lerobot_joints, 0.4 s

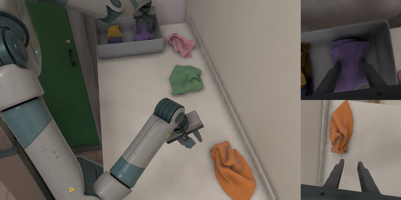R joints 13 41 -16 118 40 -87 -57, 571 -328 171, 42 13 -90, -91 6 -42, 40. L joints 55 5 73 46 -59 -70 35, 659 591 37, 0 21 -98, 99 -14 -3, 62. Torso joints 937. Base. Camera 258 -855 1029, 20 65 -73, 95 -30 -1
{"right_j1.pos": 12.9, "right_j2.pos": 40.7, "right_j3.pos": -16.2, "right_j4.pos": 118.2, "right_j5.pos": 39.8, "right_j6.pos": -87.0, "right_j7.pos": -57.1, "right_grip.pos": 31, "left_j1.pos": 54.8, "left_j2.pos": 4.7, "left_j3.pos": 72.7, "left_j4.pos": 46.3, "left_j5.pos": -59.5, "left_j6.pos": -70.0, "left_j7.pos": 34.7, "left_grip.pos": 48, "t1.pos": 936.6, "forward.pos": 0.0, "left.pos": 0.0, "turn_left.pos": 0.0}

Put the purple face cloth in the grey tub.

{"right_j1.pos": 13.0, "right_j2.pos": 40.7, "right_j3.pos": -16.2, "right_j4.pos": 118.2, "right_j5.pos": 39.8, "right_j6.pos": -87.0, "right_j7.pos": -57.1, "right_grip.pos": 31, "left_j1.pos": 54.7, "left_j2.pos": 4.9, "left_j3.pos": 72.7, "left_j4.pos": 45.9, "left_j5.pos": -59.4, "left_j6.pos": -69.8, "left_j7.pos": 34.9, "left_grip.pos": 48, "t1.pos": 936.6, "forward.pos": 0.0, "left.pos": -0.1, "turn_left.pos": 0.0}
